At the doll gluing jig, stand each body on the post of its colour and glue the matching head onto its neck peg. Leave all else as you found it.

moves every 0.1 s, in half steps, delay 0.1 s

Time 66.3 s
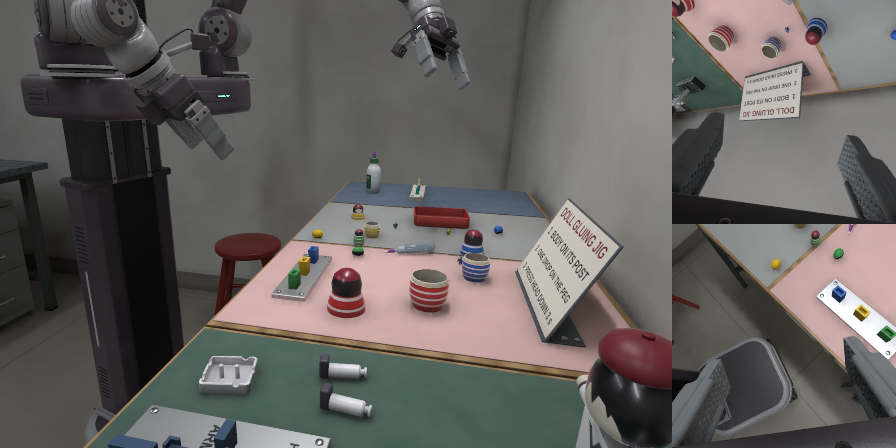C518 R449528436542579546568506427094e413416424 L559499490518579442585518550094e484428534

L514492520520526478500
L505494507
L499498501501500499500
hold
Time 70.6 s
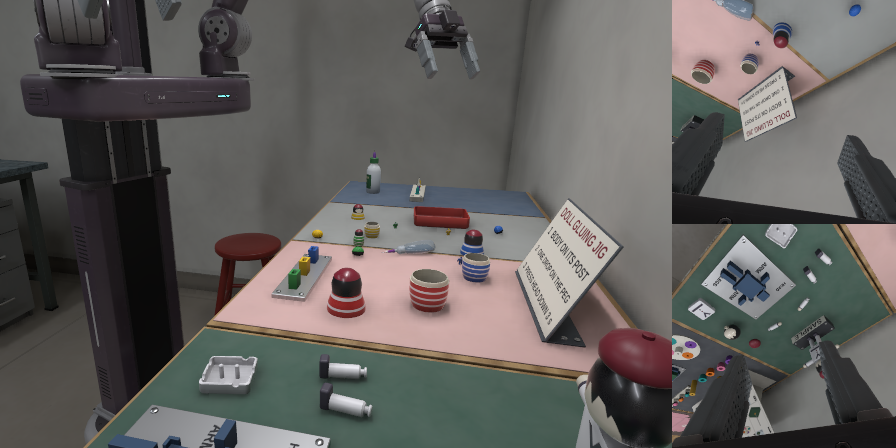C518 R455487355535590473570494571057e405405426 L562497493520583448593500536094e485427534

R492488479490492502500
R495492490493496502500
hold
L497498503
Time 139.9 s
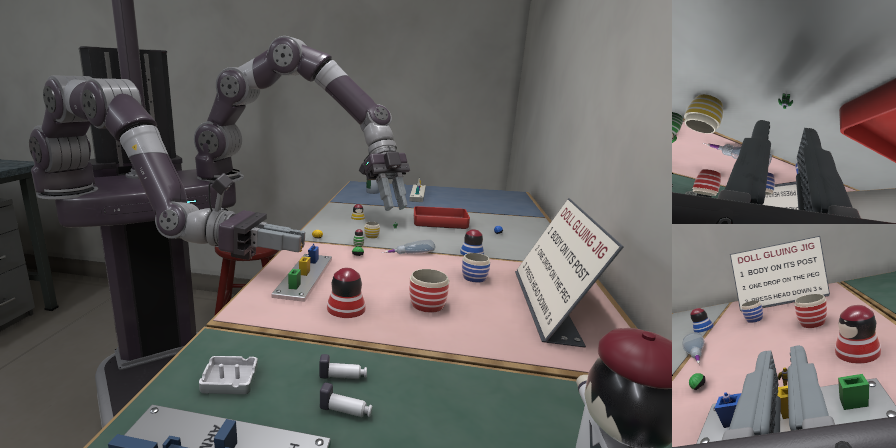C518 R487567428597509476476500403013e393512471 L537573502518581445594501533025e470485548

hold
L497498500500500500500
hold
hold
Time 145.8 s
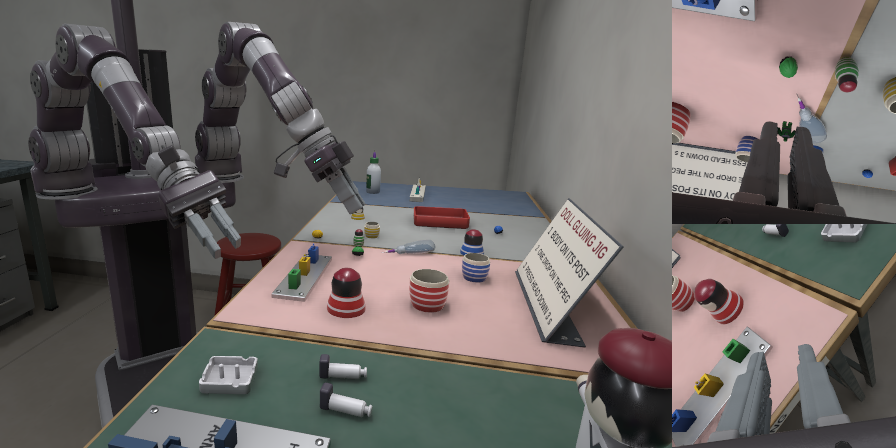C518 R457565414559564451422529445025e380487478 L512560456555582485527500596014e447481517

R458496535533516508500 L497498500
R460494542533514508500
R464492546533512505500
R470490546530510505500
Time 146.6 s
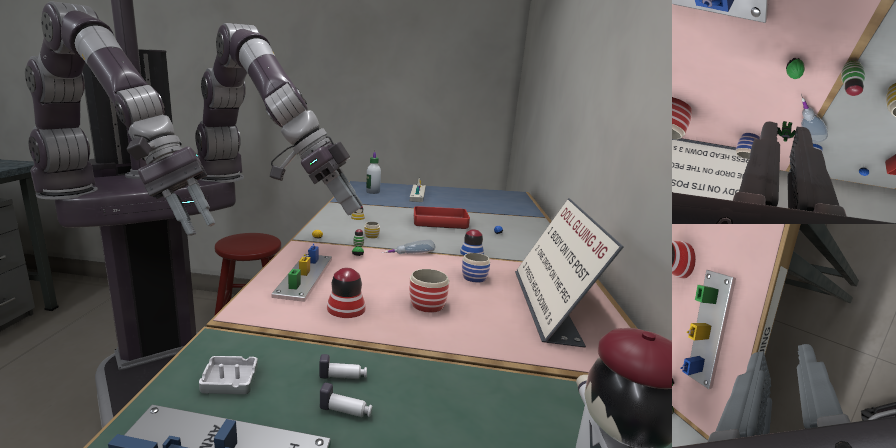C518 R443562431545586475411540476025e371477484 L511560455557581486524500597014e446482516

R489492528514502502500
R494494516508502500500
R497496506503500500500
hold
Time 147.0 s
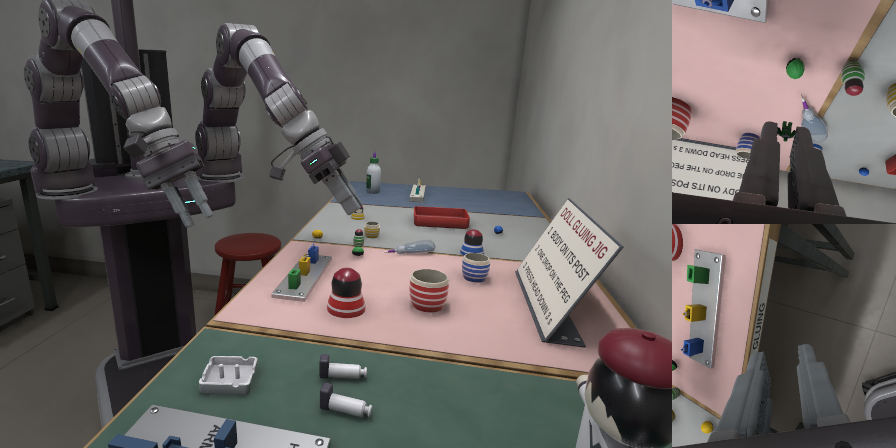C518 R441561436544588483411541483025e370476485 L511560455557581486524500597014e446482516

hold
hold
hold
B501497500
B504487500
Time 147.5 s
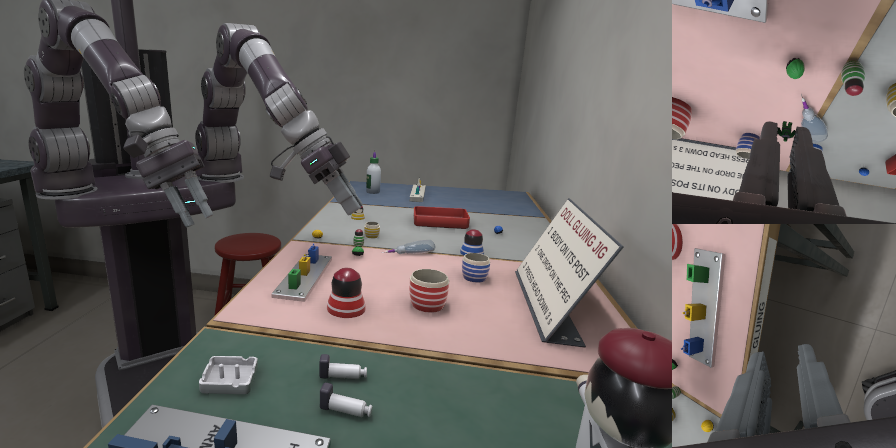C518 R441560436544588483411541482025e370476485 L511560455557581486524500597014e446482516

B509474501
B514462501
B517452501
B519446501
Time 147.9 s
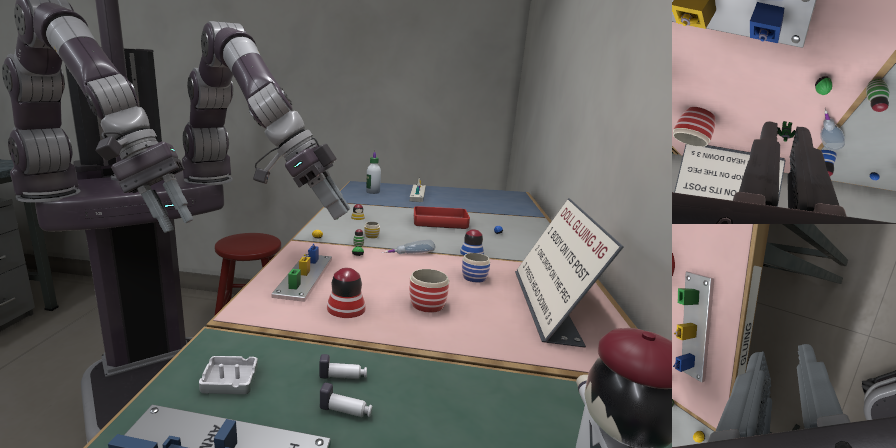C518 R433560426544588483411541482025e363476477 L503560444557581486524501597014e439482508

B519445501
B519447501
B517453501
B514462501
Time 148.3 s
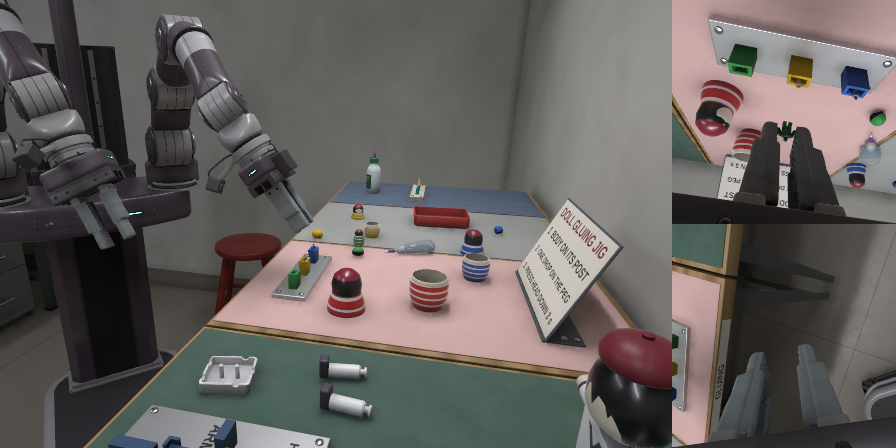C518 R417560406544588483411541482025e347476457 L487560425557581486523500597014e423482488

B509473501
B505486500
hold
hold
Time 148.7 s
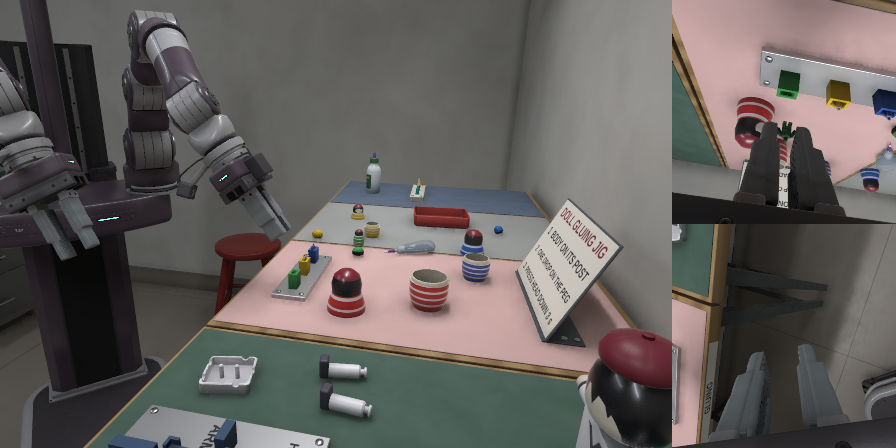C518 R410560398544588484411541482025e339475447 L480560417557581486523500597014e415481478

hold
hold
hold
hold
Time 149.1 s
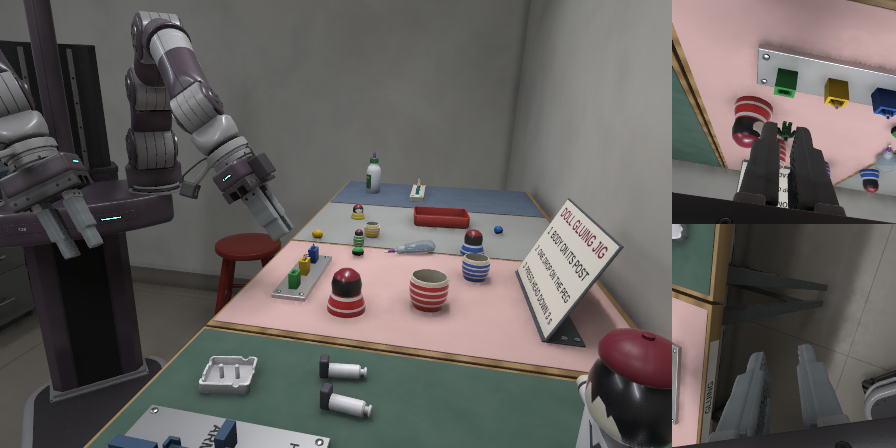C518 R411561398544588483411541482025e339476447 L481560417557581486523500597014e415482478

R499498501
hold
hold
R499498501501504499500 L499500501
R499498501510520495500 L504508498
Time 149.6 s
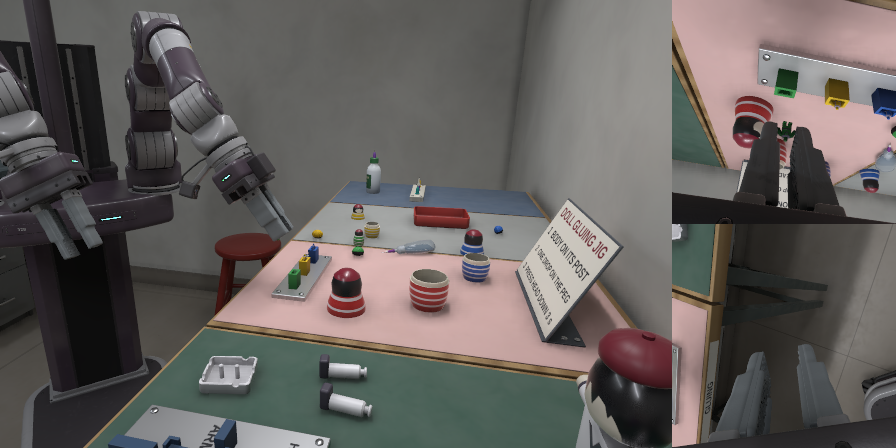C518 R411561398544588483411541482025e339476447 L481560417557581486523500597014e415482478

R499498501521542492500 L511516497
R499498501535566488500 L515524495
R499498501544584483500 L517526493
R497498500546592482500 L514524494
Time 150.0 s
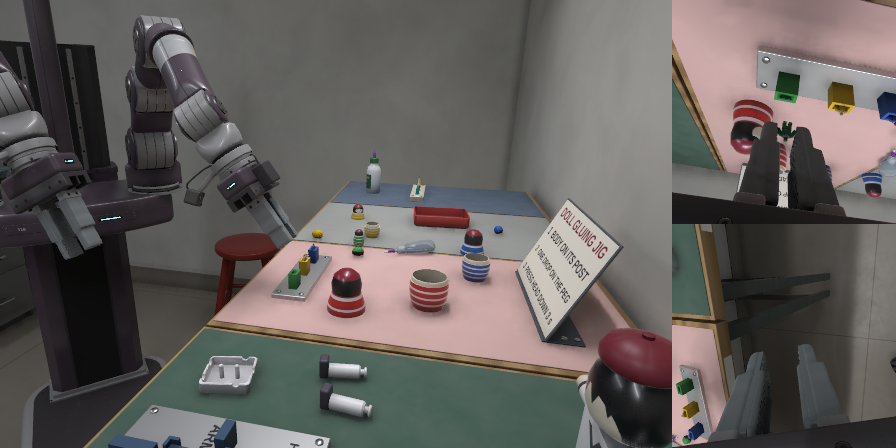C518 R411560398544588483413546516025e339475447 L483564416557581486523500597014e417484476

R497498500546594482500 L511518497500500497500
R499498501549594482500 L507512498
R499500501549594482500 L504506498
R499498501549594482500
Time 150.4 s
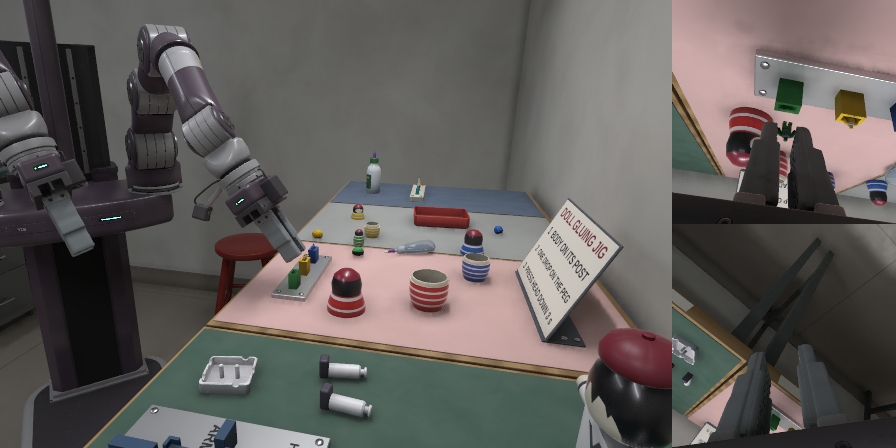C518 R411561398544588483456537582025e339475447 L486569415557581486523500597014e419488474

R499498501546590482500 L499500501
R499498501537574485500
R499498501528554490500
R499498501515528495500
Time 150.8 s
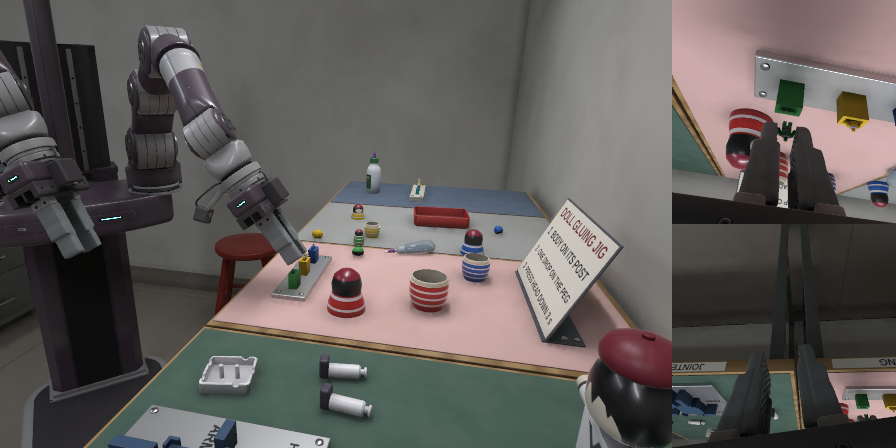C518 R411560398544588483521508597025e340474446 L486569415557581486523500597014e420488474

hold
hold
R499498501499500499500 L500502500
L500508500
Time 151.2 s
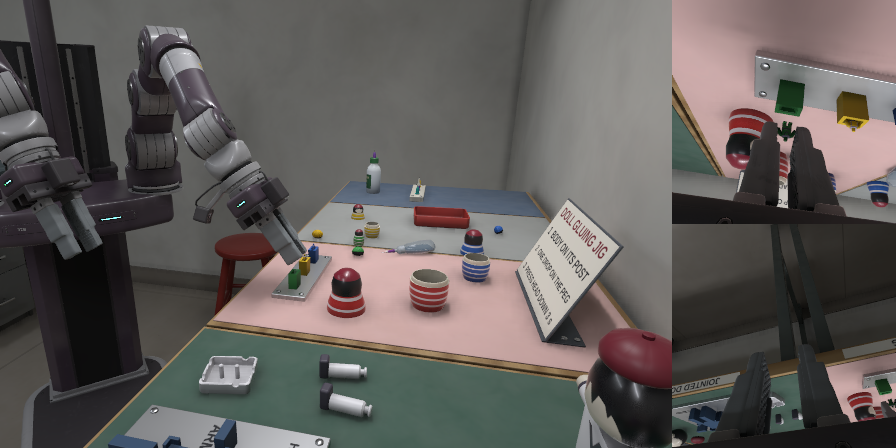C518 R411561398544589484533501594025e340474446 L486569415557581486523500597014e420488474

L500510500
L500508500
L501506501
L501504501
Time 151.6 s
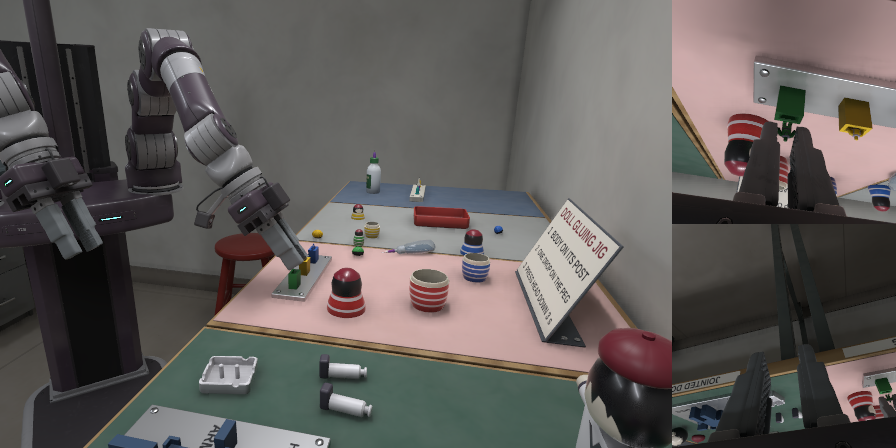C518 R411561398544588483534501594025e340474446 L487572415557581486523500597014e420490473

L503504500
L503502500
L501502501
L499502501
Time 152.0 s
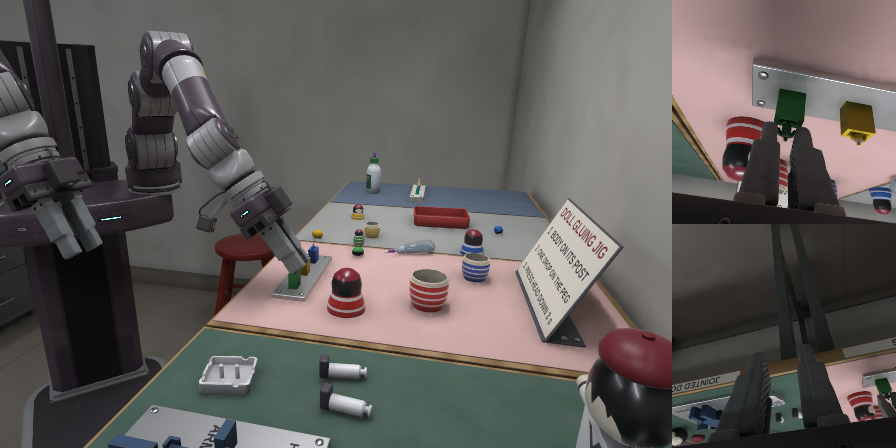C518 R411561398544588483533501594025e340474446 L488573415557581486523500597014e421491472

hold
L496500502
hold
hold
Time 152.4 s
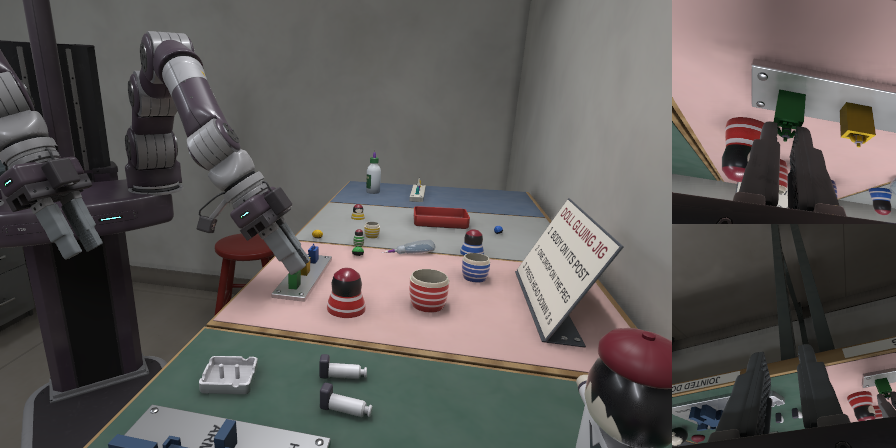C518 R411561398544588483533501594025e340474446 L488573415557581486523500597014e421491472

hold
L499500501500500503512
hold
L499498501500498500500
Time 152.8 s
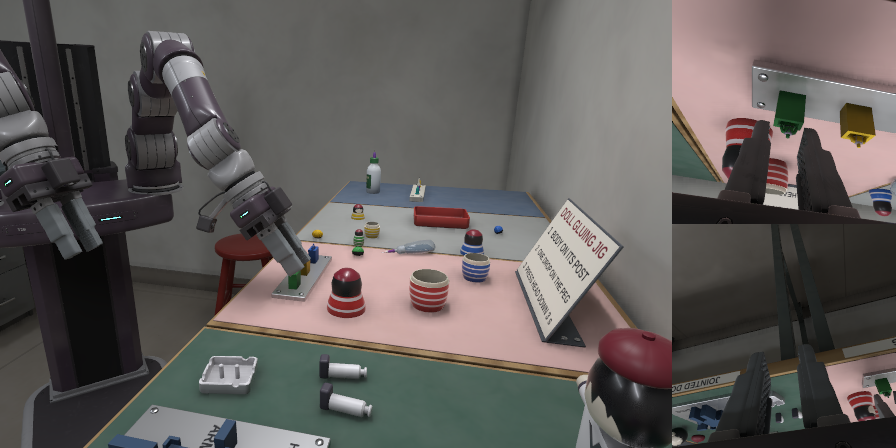C518 R411561398544588483533501594025e340474446 L487573415557581486523500597026e421491472

L499496501
hold
hold
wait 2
L496486502
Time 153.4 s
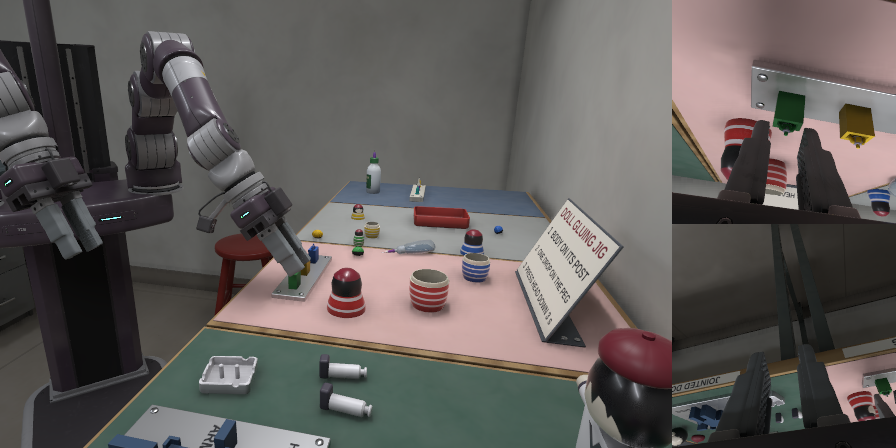C518 R411561398544588483533501594025e340474446 L488573415557581487523500597026e421491472

L493474502500502500500
L490464502500506500500
L490458502500510500500
L493464502500520500500
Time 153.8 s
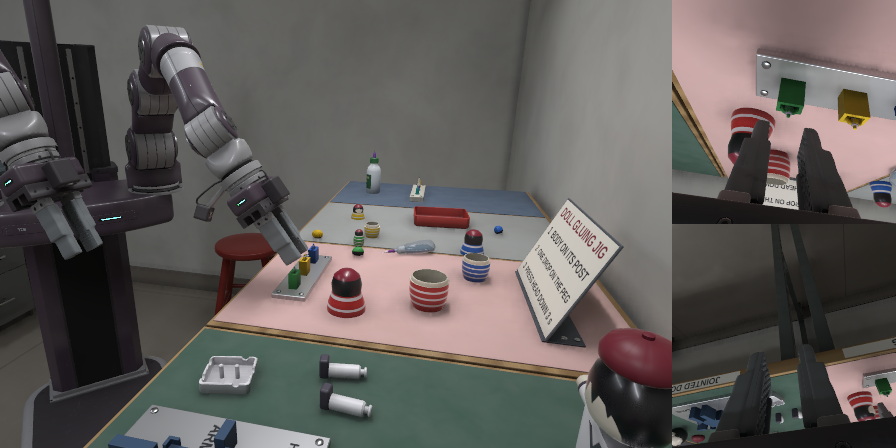C518 R411561398544588483533501594025e340474446 L486568415557581485526500597026e420488474

L494474500500528500521
L496482499500530500500
L496486499500532500500
L494488500500532500500
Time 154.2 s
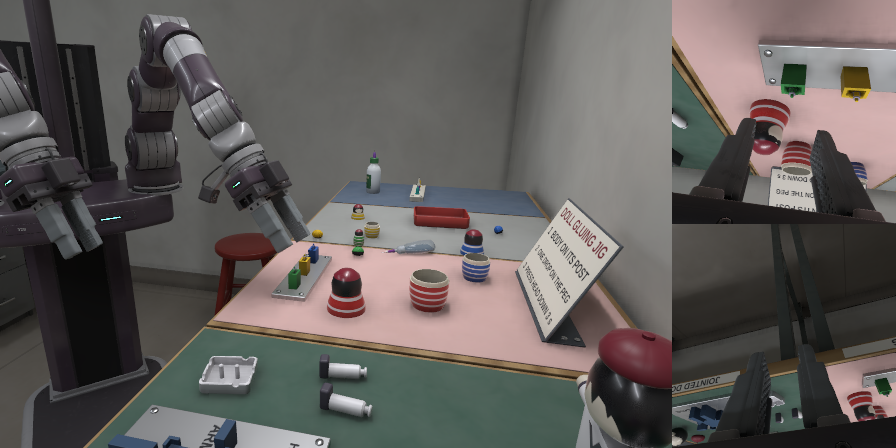C518 R411561398544588483533501594025e340474446 L485563415552581474545500589047e419483479

L493488499500532500500
L493488499500532500500
L494488500500532500500
L497488500500530497500
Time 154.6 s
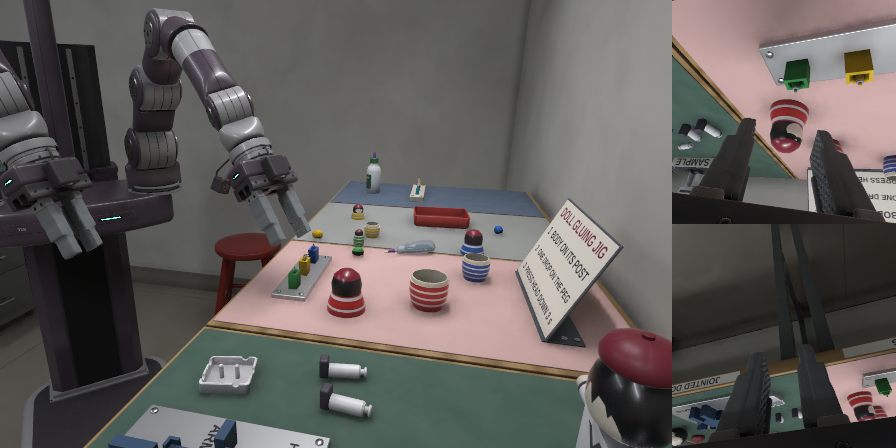C518 R411561398544588483533501594025e340474446 L484561414544581462565501576047e420480483

L496490499500524497500
L496492499500518500500
R497498500 L494494500500514500500
hold
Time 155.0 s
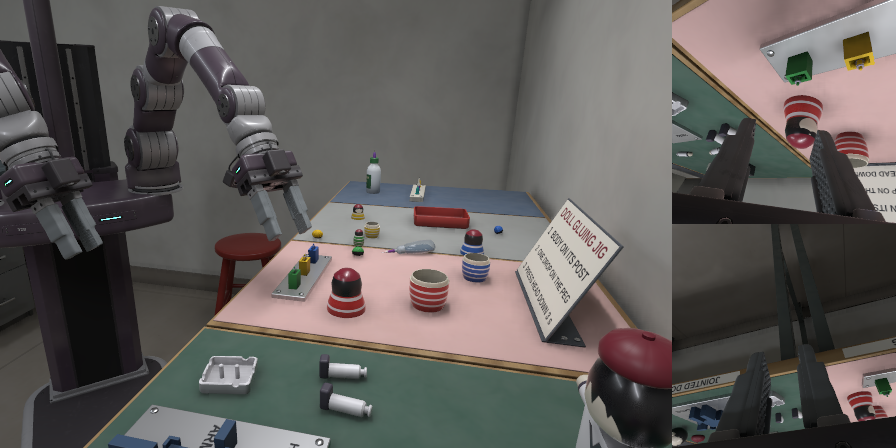C518 R411561398544588483533501594025e340474446 L484559414537581455577500564047e421478486

hold
hold
B502502503
B508507511
B517515523
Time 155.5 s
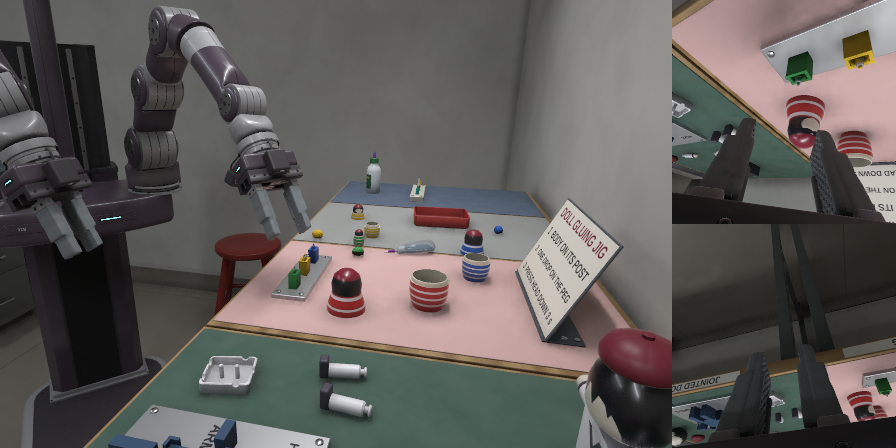C518 R411560398544588483533501594025e340474446 L484559414537581454578500563047e422478486

L506502500 B525524535
B533531545
B538536553
B542541560
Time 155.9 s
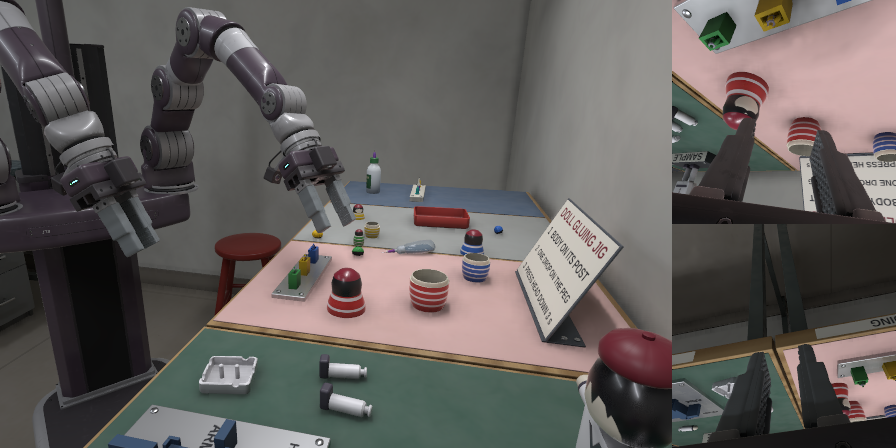C518 R436561402546588488524501597025e361474443 L506559426541581458571500570047e438478491

B545544564
B546544566
B544544565
B542542561
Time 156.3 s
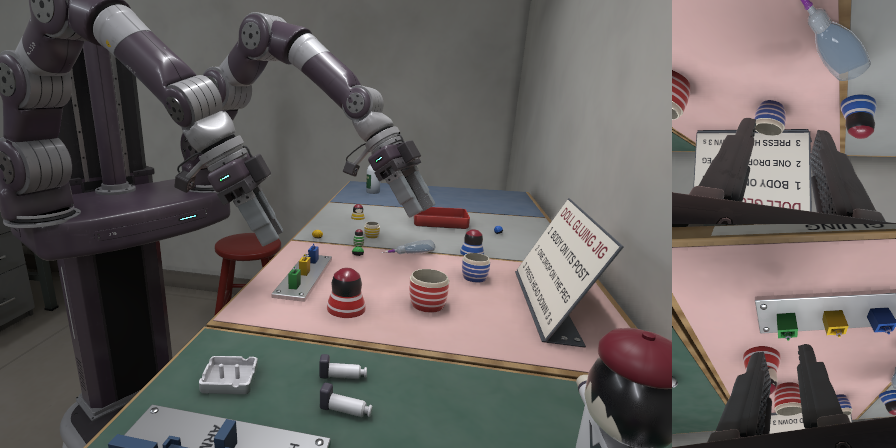C518 R482561417547588497504501600025e400474443 L547559454548581467557500583047e466478504

B539538555
B534532547
B527525538
B519517527
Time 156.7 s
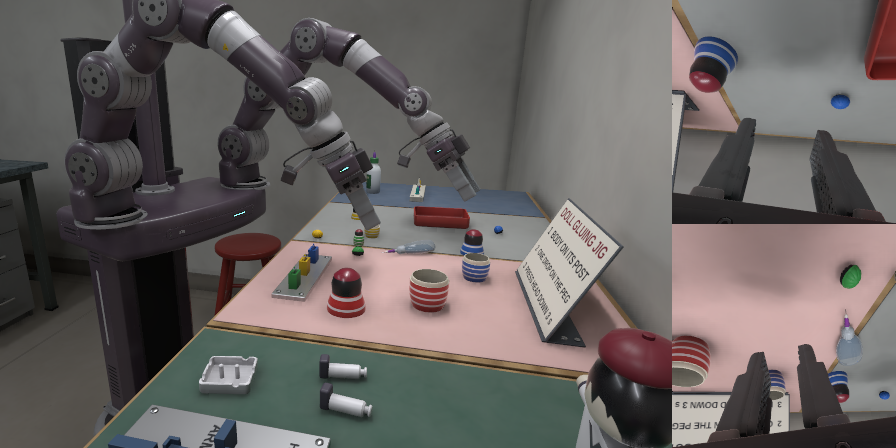C518 R520561438547588505487501599025e434474449 L578559485553581475542500591047e489478521

B510510515
hold
hold
hold
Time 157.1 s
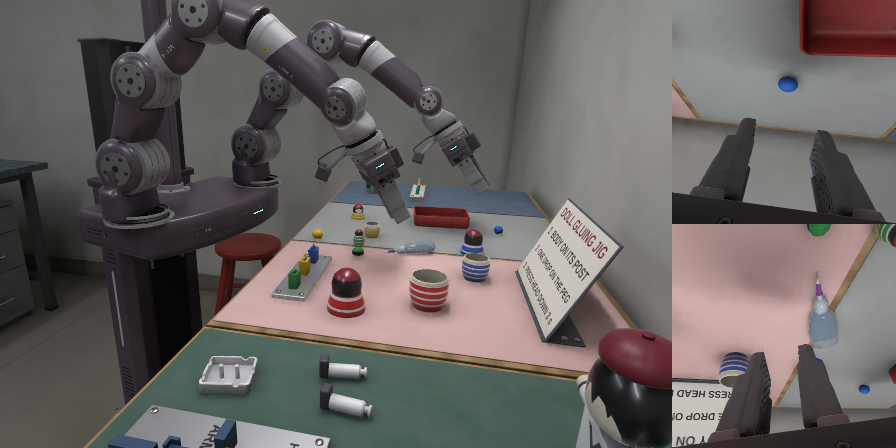C518 R530560446546588507482501598025e444474453 L585559496555581478537500593047e495478528

hold
hold
hold
hold
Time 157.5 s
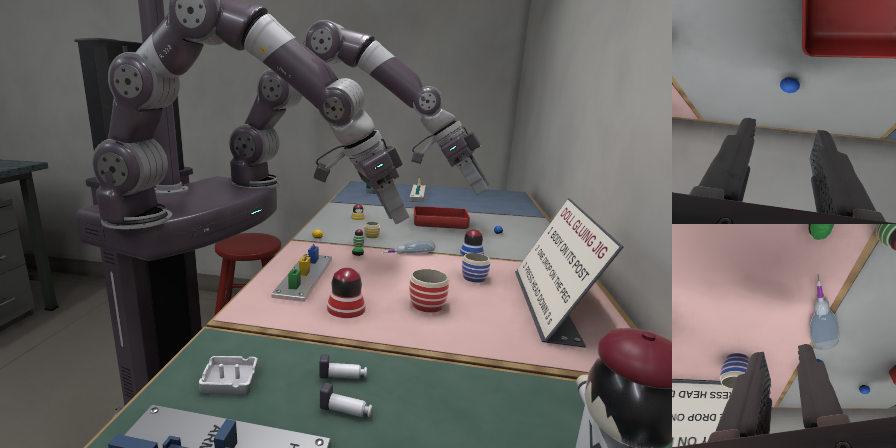C518 R530561446546588507482501598025e444474452 L585559496554581478537500593047e495478527

L505512497
L515530495
L524548492
L526554491
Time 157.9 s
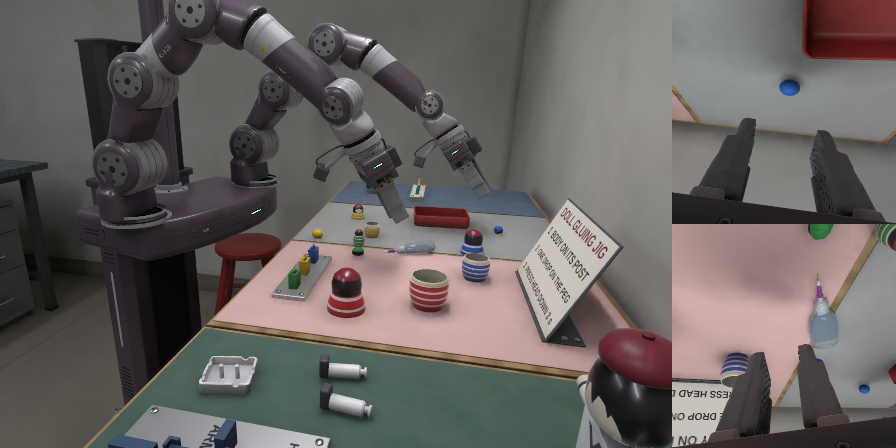C518 R530560446547588507482501598025e444474452 L587562495554581478537500593047e498481526

L519546493
L510532495
L503516497
hold
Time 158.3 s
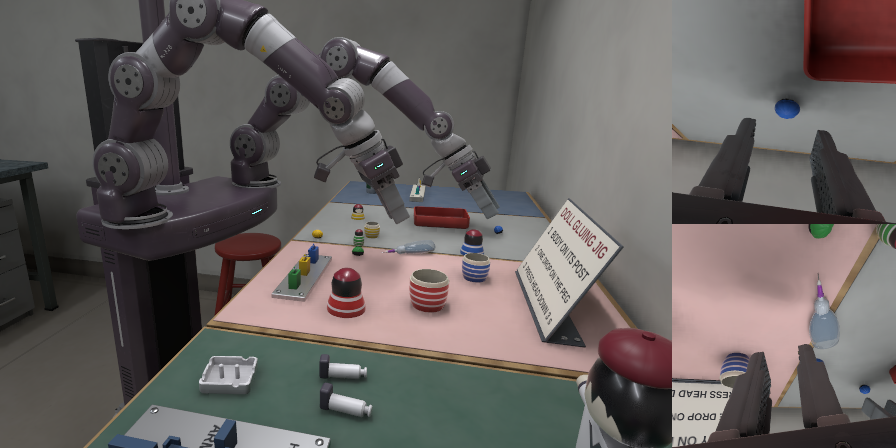C518 R530561446546588507482501598025e444474452 L592573494554581478537500593047e504488524

hold
hold
R502506510500498500532 L504510498501484501500
R508514521 L511522497501472501500
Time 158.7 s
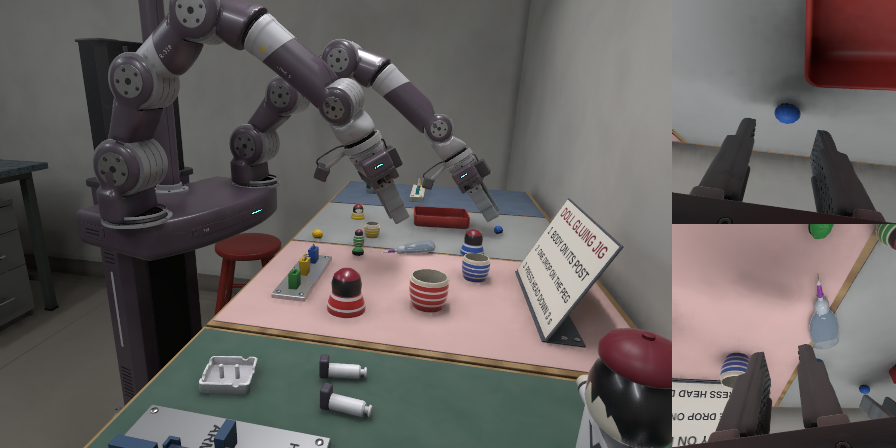C518 R530561446547588507482501598025e444474452 L592574494555581479535500594047e505488524

R514522529500496500500 L515524495500480500500
R516528536503494500500 L514520496
R514528542503494500500 L510516498
R511526539500494500500 L506512500
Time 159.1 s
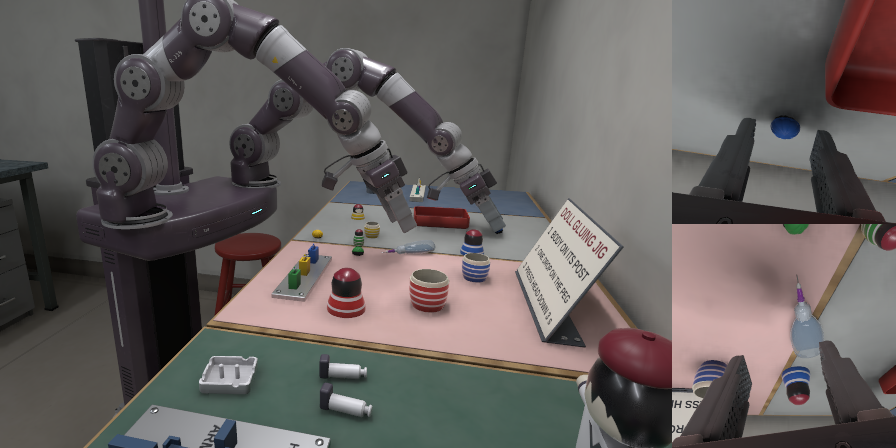C518 R533566453546588510478500598057e448477454 L595579493556582487524500597047e508493521

R510520531500494500500 L501506499
R505514521 L500502497
R502506510
R500500503
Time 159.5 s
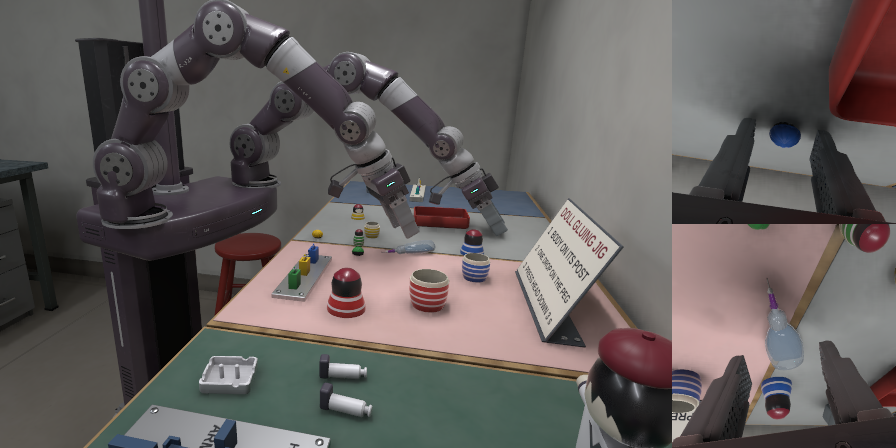C518 R536571459545589511475500597057e452480456 L596581492556582486524500597047e509495520

hold
L499498501500500500496
hold
L499498499500500500496
hold
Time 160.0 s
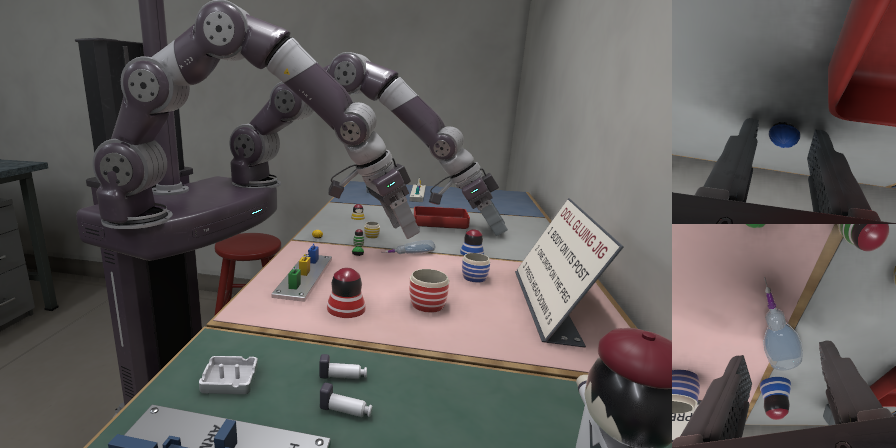C518 R536571459545589511475500597057e453480457 L596581493556582486524500597043e509495520

L497496500499500499496
hold
L497498500501500499496
R497498500
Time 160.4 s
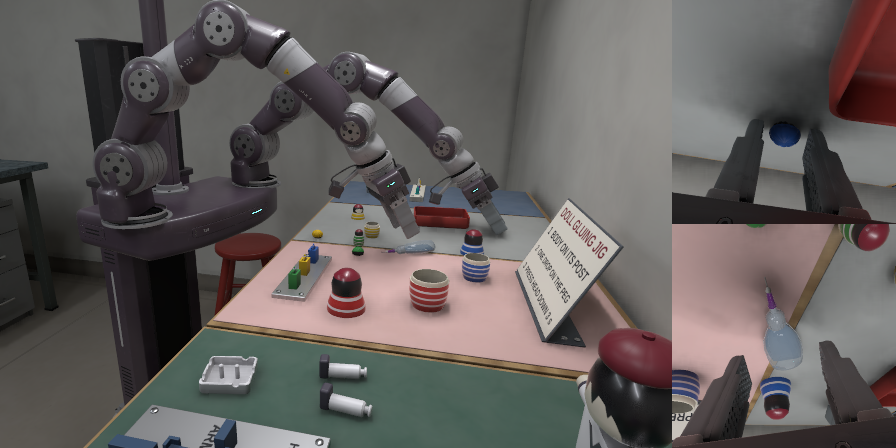C518 R536571459545589511475500597057e453480457 L596581493557581486524500597034e509495520

L499498499500500500496
hold
L497496500500500500496
L497496500
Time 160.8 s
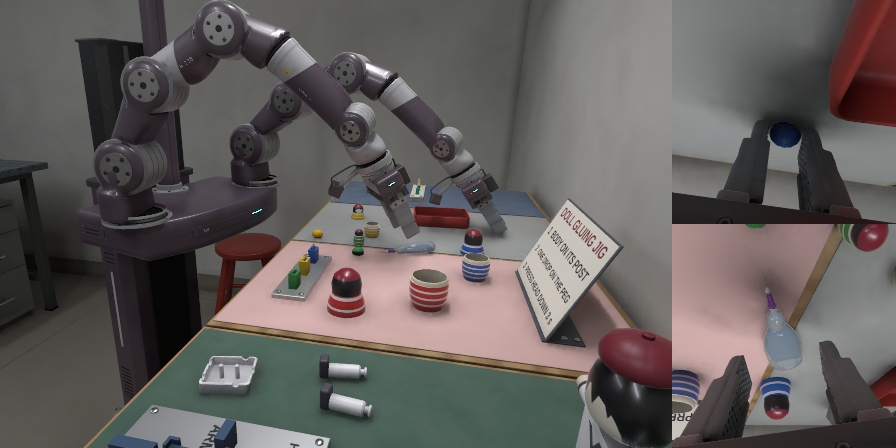C518 R536571459545589511475500597057e453480457 L596581492557581486524500597026e509495520

L497498500500500500496
hold
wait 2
R506510500501498499497
R516520501501498499496
